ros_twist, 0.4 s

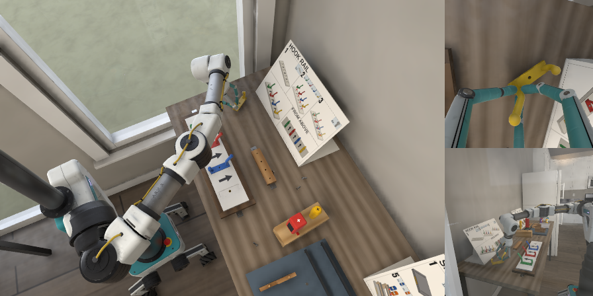R 692 208 46, 32 -16 -93, 77 -53 36, 7, tips 0 -10 198, 9 5 199, -8 5 199. Base. Camera 350 -448 1176, 15 40 -90, 85 -51 -9

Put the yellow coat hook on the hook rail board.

twist: {linear: {x: -0.001, y: 0.000, z: 0.087}, angular: {x: 0.00, y: 0.00, z: 0.00}}
gripper: {position: 0.000}
thumb: {thumb_x: 0.000, thumb_y: 0.000, thumb_z: 0.000}
index: {index_x: 0.000, index_y: 0.000, index_z: 0.000}
middle: {middle_x: 0.000, middle_y: 0.000, middle_z: 0.000}
cmd_vel: {linear: {x: 0.000, y: 0.000}, angular: {z: 0.000}}
